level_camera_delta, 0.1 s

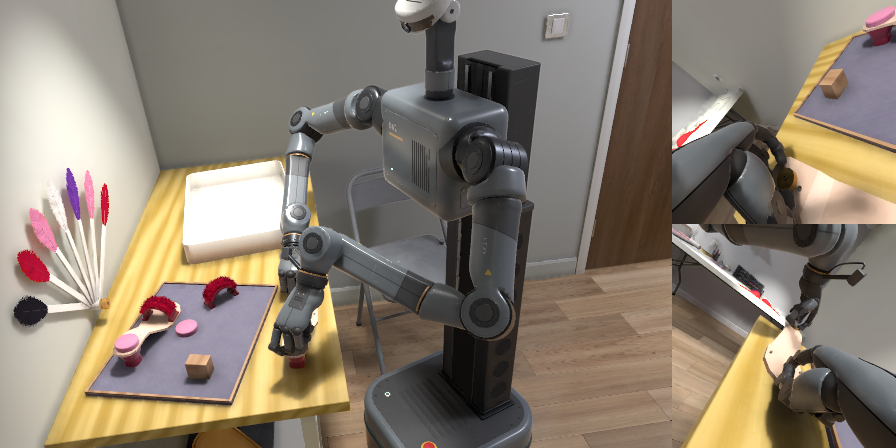R -156 824 1062, -3 93 -36, -9 -36 -93, 0, tips 35 77 94, 30 110 121, 6 40 65, -13 38 59. L -143 764 833, 0 100 0, 51 0 86, 18, tips 17 -22 107, 26 -69 109, 6 -44 75, -13 -40 67. Base. Camera 815, -4 50 87, 100 8 0

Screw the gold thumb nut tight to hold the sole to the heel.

R499504501502500500500t500500500i500494502m500500500r500500500 L501500500499479500499t500499500i500501500m500500501r500500500 B500500500
